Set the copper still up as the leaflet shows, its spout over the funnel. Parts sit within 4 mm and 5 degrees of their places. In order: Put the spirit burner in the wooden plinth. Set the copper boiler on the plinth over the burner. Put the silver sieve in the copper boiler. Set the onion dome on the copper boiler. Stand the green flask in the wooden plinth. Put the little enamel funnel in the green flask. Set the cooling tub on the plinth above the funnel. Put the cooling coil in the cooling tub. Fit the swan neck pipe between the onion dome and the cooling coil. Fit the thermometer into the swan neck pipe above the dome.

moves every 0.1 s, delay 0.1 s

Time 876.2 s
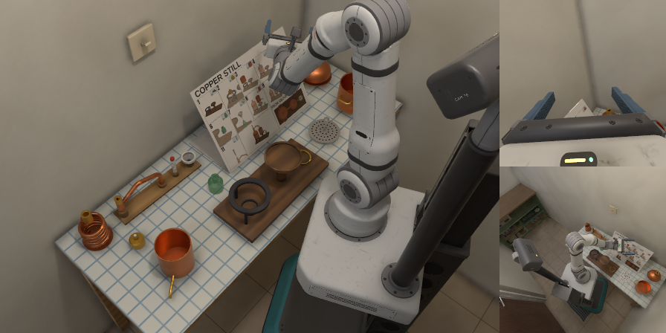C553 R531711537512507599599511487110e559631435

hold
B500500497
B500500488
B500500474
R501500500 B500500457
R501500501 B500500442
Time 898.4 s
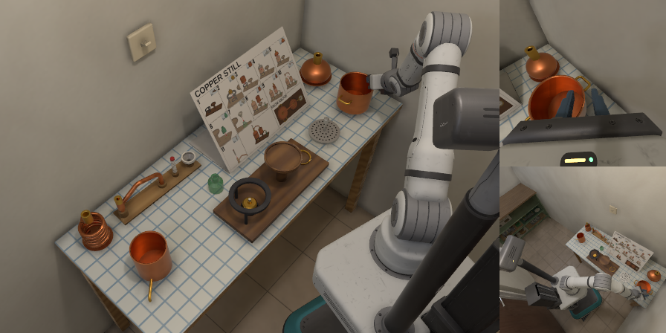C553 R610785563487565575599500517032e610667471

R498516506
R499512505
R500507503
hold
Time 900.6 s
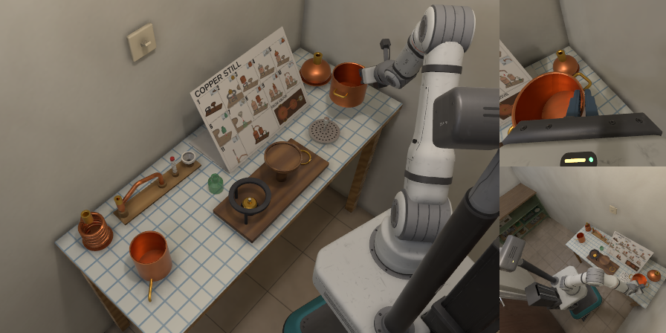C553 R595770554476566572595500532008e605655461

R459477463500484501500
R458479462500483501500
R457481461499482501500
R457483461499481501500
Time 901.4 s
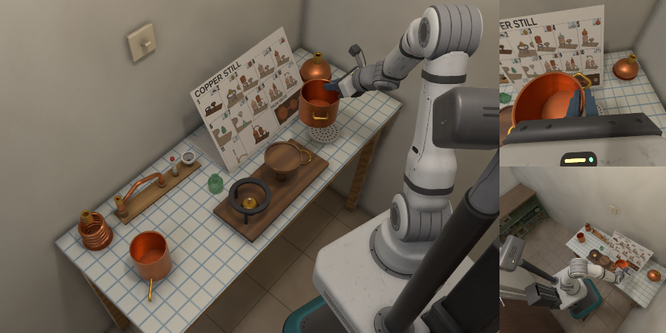C553 R560755522444566550567501574008e596640440

R459490460499480502500
R459491460499480502500
R458491460499481501500
R458493458499481501500
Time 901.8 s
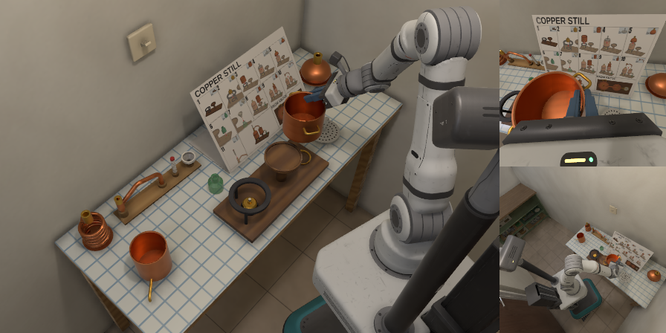C553 R543751505432566531543502590008e592637433

R457494457498481502500
R458496457498481502500
R458497458498482501500
R458499458499483501500
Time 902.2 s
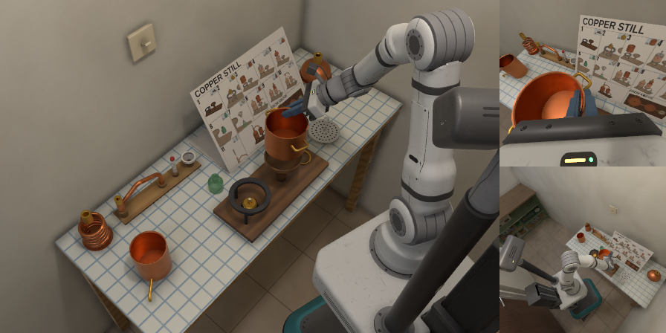C553 R525749487425566511518504598008e587636429

R458502458499484501500
R459506458498485501500
R461511461498487501500
R466517466498489501500
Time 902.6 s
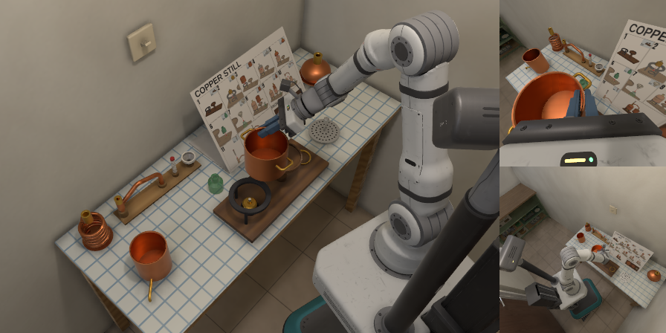C553 R507751470425565494496505600008e580636427

R473522473499492501500
R483524483499495501500
R492523491
R497514496
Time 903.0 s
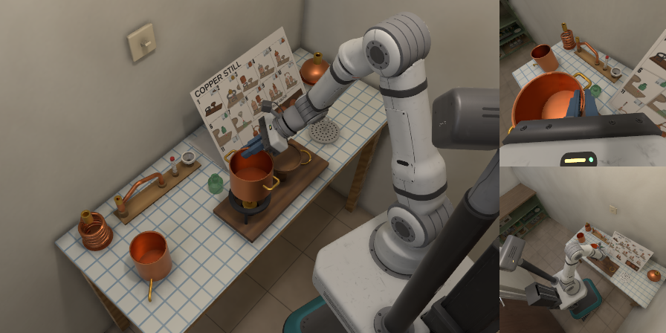C553 R498761461425565487486504599008e570641431

hold
R501499499
hold
R501500500
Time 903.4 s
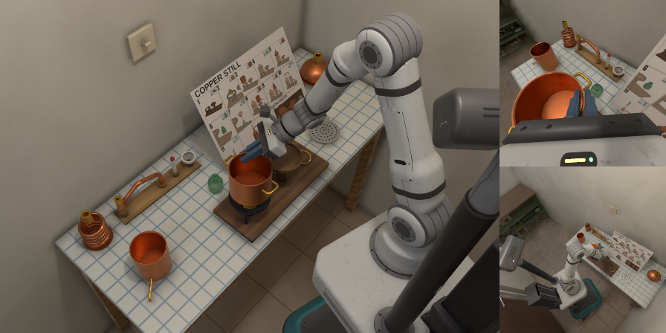C553 R497764460425565486486505599008e567643434

R500505500499501500500
R500511500500501500500
R500515500500501500500
R500515500
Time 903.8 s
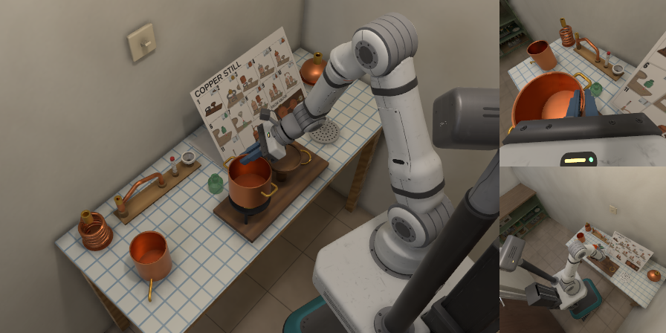C553 R497767460425565488487504599008e565644436

R501511500
R501507500
R501503499
hold
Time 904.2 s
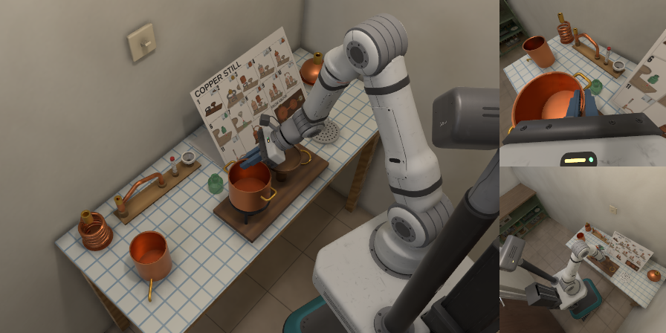C553 R497772460425565488487504599008e563647439

hold
hold
hold
R501499499
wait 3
R500501499500500500515
hold
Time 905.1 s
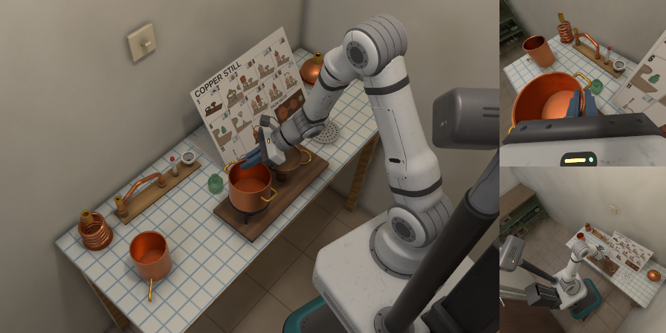C553 R497772460425565488487504599008e562647439

hold
hold
R501499500500500500500
hold
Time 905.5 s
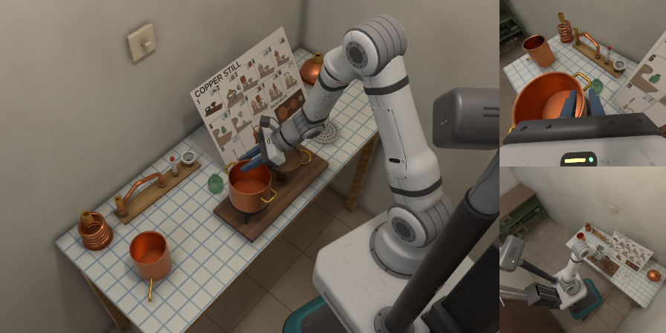C553 R497772460425565488487504599023e562648440

hold
hold
R505489501
R511477502
R519468505500501500500
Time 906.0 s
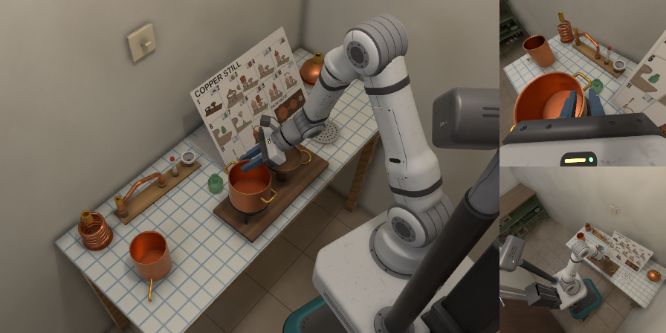C553 R498771460425565488487504599023e564646438

R525466510500502500500
R533475520500506499500
R539488529500510499521
R541499535500514499500
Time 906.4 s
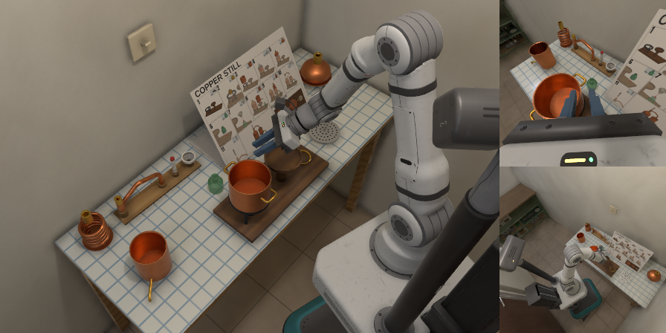C553 R508758465424565492492503600023e576639430

R542505537500516498500
R541509537500517498500
R540511537500518498500
R538513536500519498500
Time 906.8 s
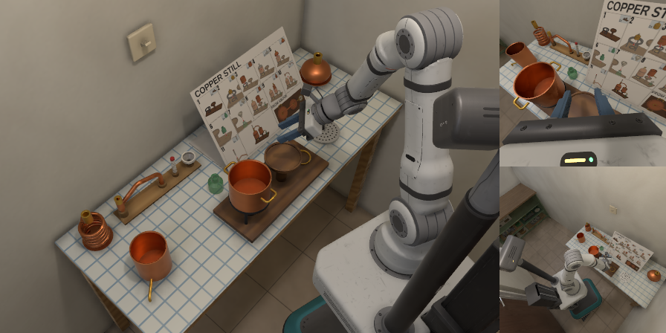C553 R526759480426566508514503599044e584638433

R537514535500519498500
R537516535500519498500
R537518536500519498500
R537520536500518498500
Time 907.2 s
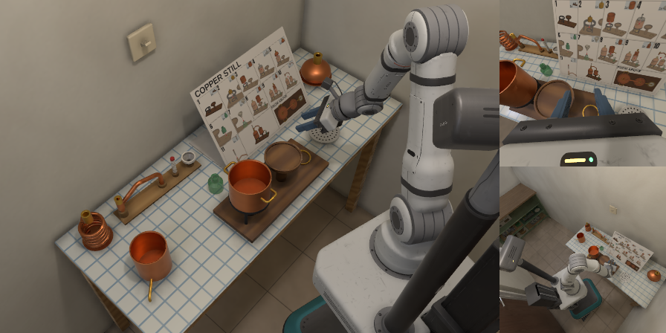C553 R540764493431568525537503593044e589641440

R536521536500518497500
R536523536500518497500
R534526536500516498500
R530528533500514499500
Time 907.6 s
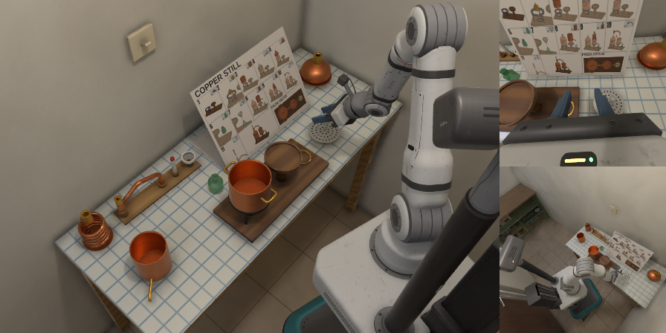C553 R558774510444570544563502578044e593646449

R523529529500511499500
R513528521501507499500
R505525515
R501515507500501499500
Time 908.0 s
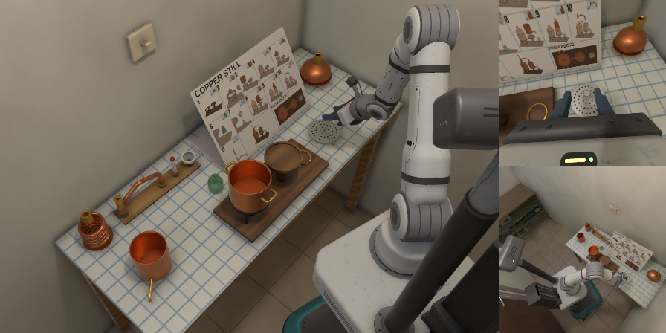C553 R568786522452571552574501567044e596656462

hold
hold
hold
hold
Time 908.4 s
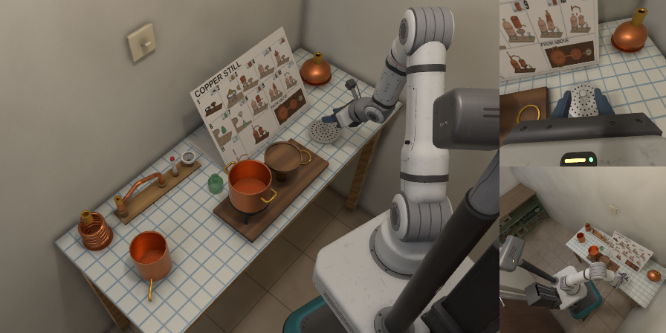C553 R568790524453571552575501566044e596659465

hold
R497510504
R494521507500501501485
R493524508
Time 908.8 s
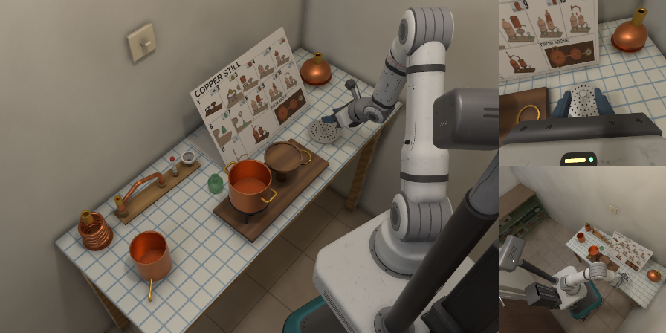C553 R568791525453571552575501566044e596660466

R494519506500500500500
R497510503
R499504500
R500500500
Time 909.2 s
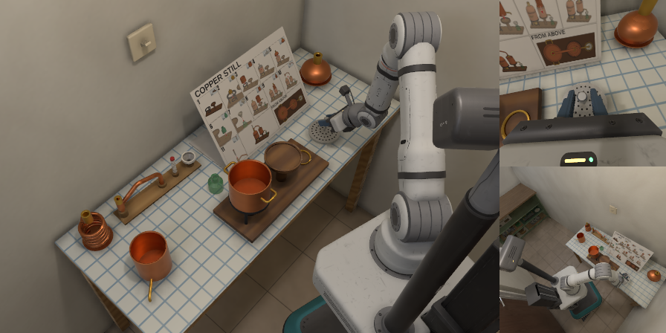C553 R565799527453571552575501566029e594667472

R500500500500500500482
R500500500
hold
hold
hold
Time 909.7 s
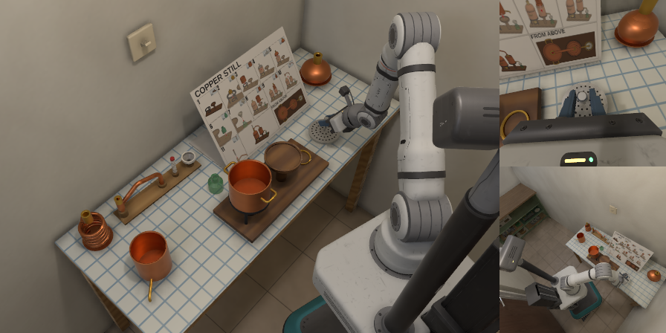C553 R565799527453571552575501566020e594668472

hold
hold
hold
R500491500
R499481499
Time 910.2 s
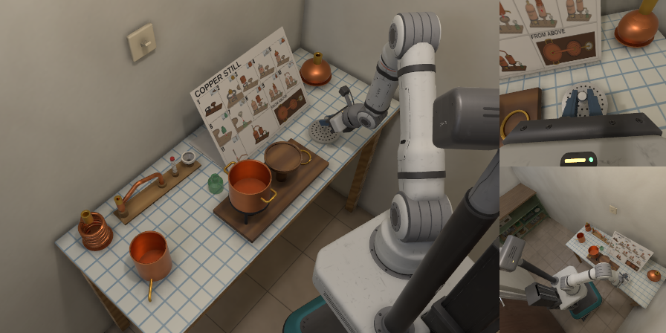C553 R565799527453571552575501566017e594668472

R497472495500499500500
R493468491500497500500
R488464485500495500500
R482462478500493500500
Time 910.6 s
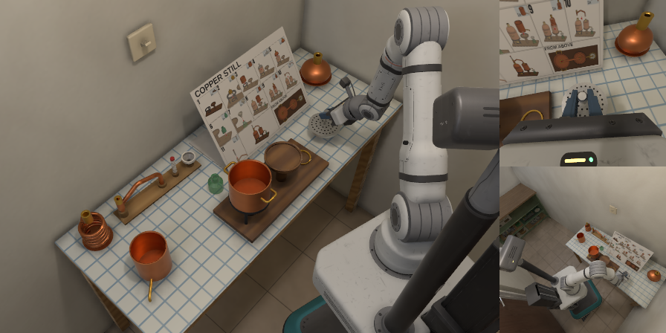C553 R563787525452571551573501568017e593659465

R477463473500491500500
R474465470500490500500
R472468467500489501500
R471470464500488501500
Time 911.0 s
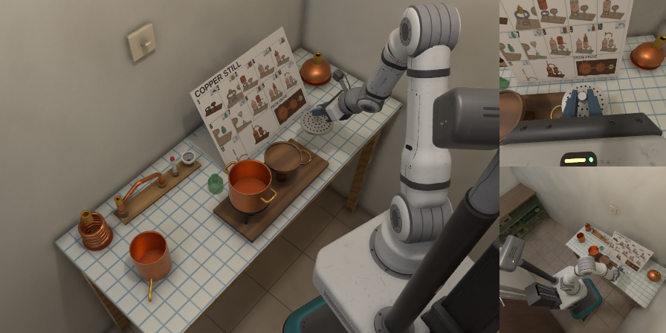C553 R553772513446571545564501577017e591647450

R471472463500487500500
R470473463500487500500
R469475462500486500500
R469477461499486500500
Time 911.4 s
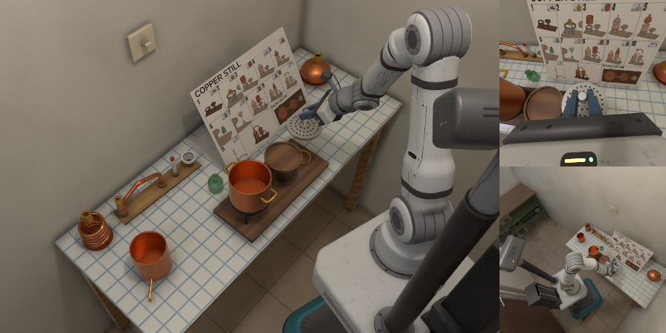C553 R541760497439571534549500587017e588638434

R468478461499486501500
R468479461500486501500
R468481460500487500500
R468482459500487500500
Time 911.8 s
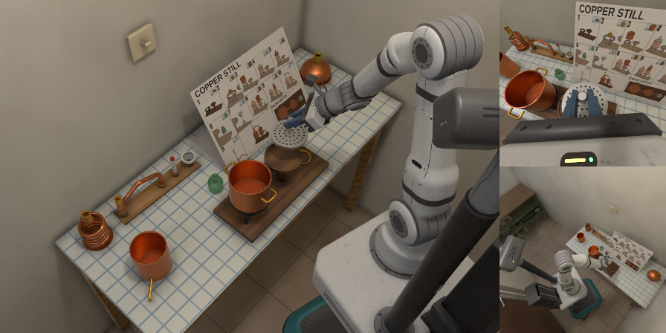C553 R527751481433571521531501595017e587633421

R467483459500488501500
R467485459499488501500
R467488459499489500500
R468492460500491500500
